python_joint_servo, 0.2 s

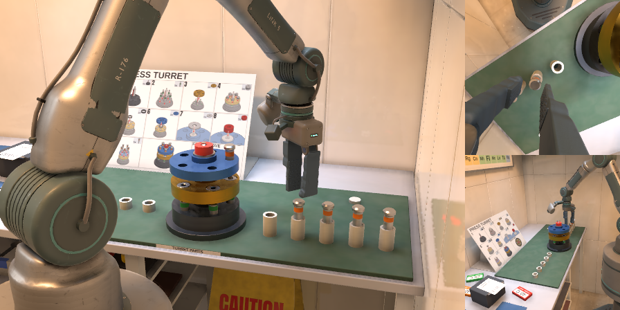R joints 14 24 108 0 48 16, 526 -125 123, 0 0 -100, 51 86 0, 37. Torso joints 44. Base. Camera -405 -563 556, 80 50 -34, 53 -85 -1
arm.servo_j([0.246, 0.425, 1.877, -0.002, 0.835, 0.287])
arm.gripper.move(0.037)
torso.move(0.044)
base.move(0.000, 0.000, 0.000)

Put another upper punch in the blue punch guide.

arm.servo_j([0.247, 0.460, 1.894, -0.001, 0.783, 0.295])
